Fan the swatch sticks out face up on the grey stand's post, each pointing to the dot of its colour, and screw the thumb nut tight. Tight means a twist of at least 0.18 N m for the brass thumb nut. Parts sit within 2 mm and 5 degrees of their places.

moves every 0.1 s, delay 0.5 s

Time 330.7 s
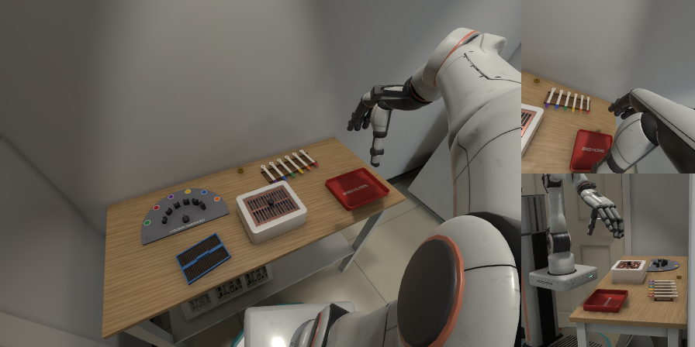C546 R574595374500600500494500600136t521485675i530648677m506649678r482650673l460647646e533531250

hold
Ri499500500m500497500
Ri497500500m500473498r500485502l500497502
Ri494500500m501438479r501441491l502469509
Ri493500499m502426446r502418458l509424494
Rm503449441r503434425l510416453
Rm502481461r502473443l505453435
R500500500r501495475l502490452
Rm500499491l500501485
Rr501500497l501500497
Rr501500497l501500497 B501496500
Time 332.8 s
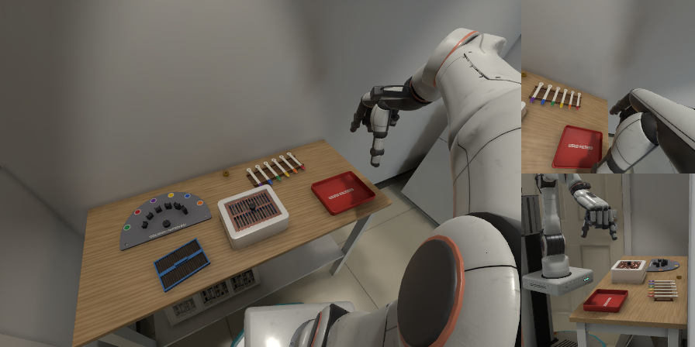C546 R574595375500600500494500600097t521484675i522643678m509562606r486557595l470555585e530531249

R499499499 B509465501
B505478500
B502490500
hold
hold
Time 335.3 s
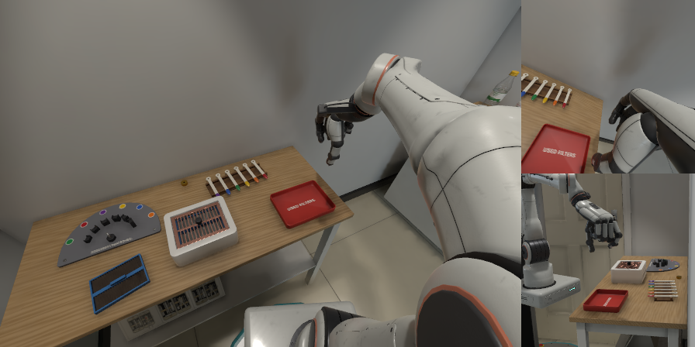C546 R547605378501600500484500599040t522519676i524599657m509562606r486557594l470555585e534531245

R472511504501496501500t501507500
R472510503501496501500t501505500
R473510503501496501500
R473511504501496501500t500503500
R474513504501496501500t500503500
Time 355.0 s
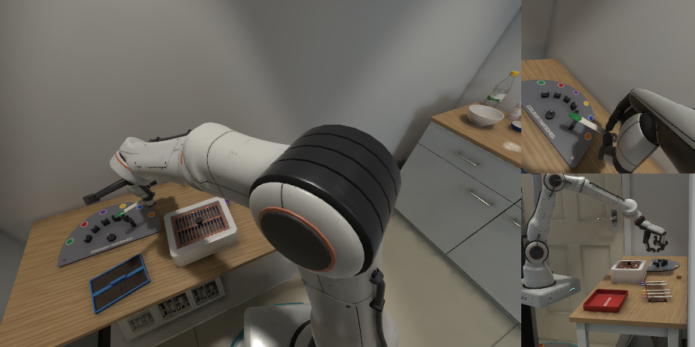C546 R407639354497600503438495578000t524552655i526580657m509564589r485561579l469560572e513535275

R464518477500521499500
R474525482500516500500
R486526490500509500500
R495522496500504500500
R499513499
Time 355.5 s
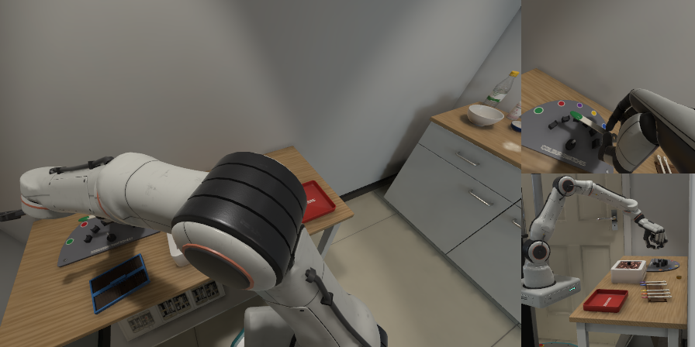C546 R386640342498600505473495596000t525552655i526580657m509564589r485561579l469560572e494544274

R501505500
hold
hold
hold
hold
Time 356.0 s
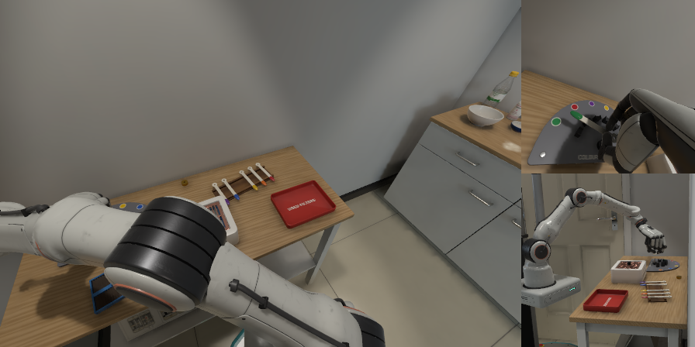C546 R374652334500600506499494600000t525552655i526580657m509564589r485561579l469560572e476558273

hold
R501499501
hold
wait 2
R501500499500499501500
R502502499500497502500
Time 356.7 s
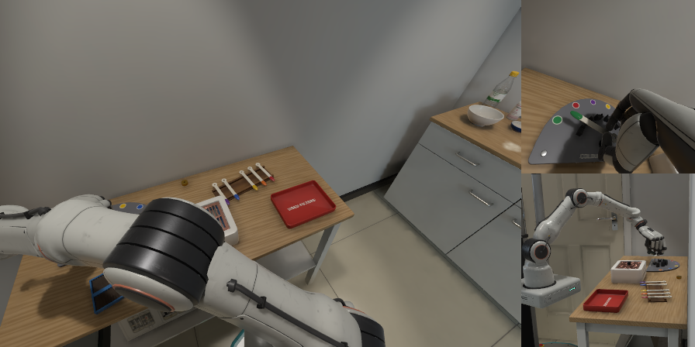C546 R373653334500600506499494600000t525552655i526580657m509564589r485561579l469560572e475558274

R502503499500496503500
R501504499500496503500
R501504498500497502500
R501504499
R501504500
R501505500
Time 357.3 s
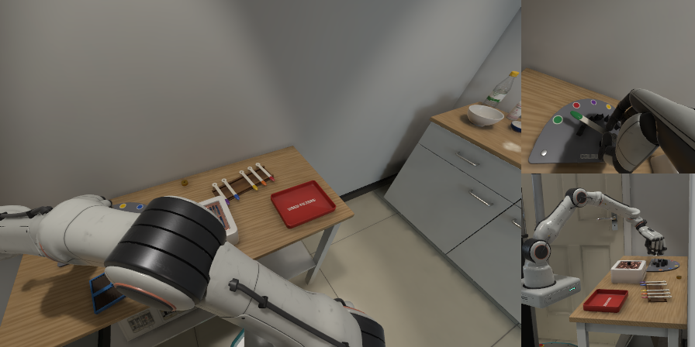C546 R374654334499600506497494600000t525552655i526580657m509564589r485561579l469560572e476557274

R501504499
R501503499
R501503499
R501502501
hold
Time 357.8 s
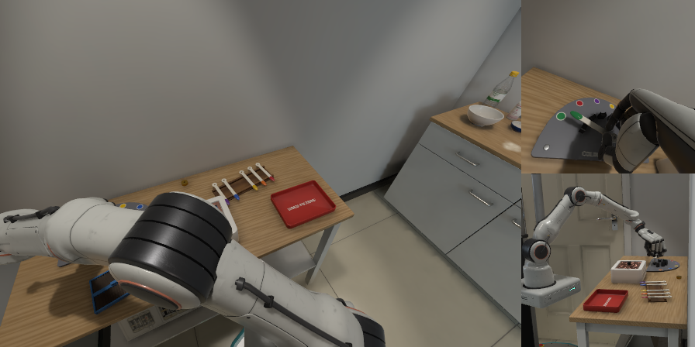C546 R373657334496600505493494600000t525552655i526580657m509564589r485561579l469560572e478556274

R500500500
hold
R502500499
R502501499
R502503500
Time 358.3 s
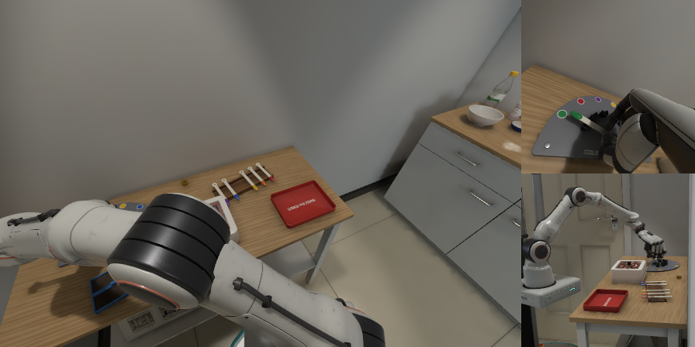C546 R373659334496600505493494600000t525552655i526580657m509564589r485561579l469560572e477556274

R501505500
R501505500
R501504499
R500504499
R500503500
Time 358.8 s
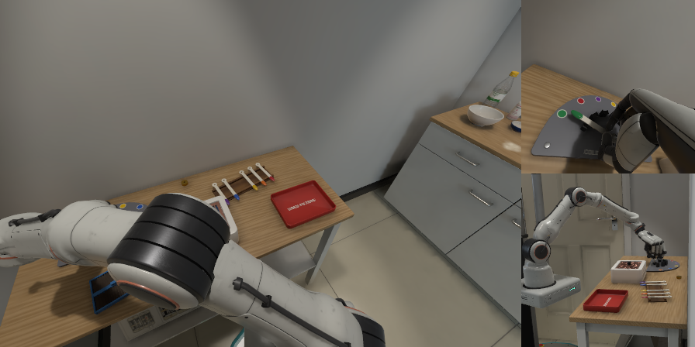C546 R373659334495600505493494600000t525552655i526580657m509564589r485561579l469560572e477556274

R501501500
hold
hold
Ri502492496
Rt500505498i501496498
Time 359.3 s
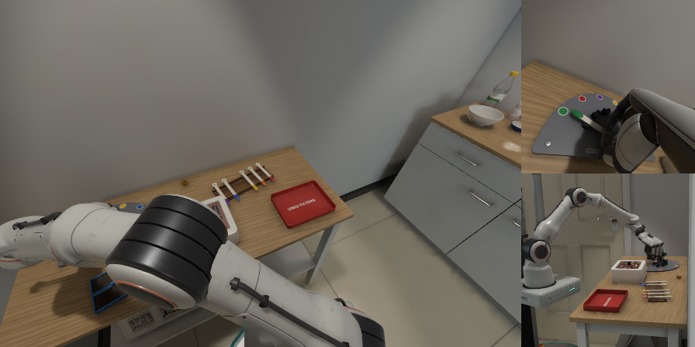C546 R373662334496600505493494600000t525552655i526580657m509564589r485561579l469560572e476557274

Rt500499500i499500500
Ri500501500
Rt500498500i500502500
Rt500497500i500503500
R500498500i499504500m500499504r500499502l500499502
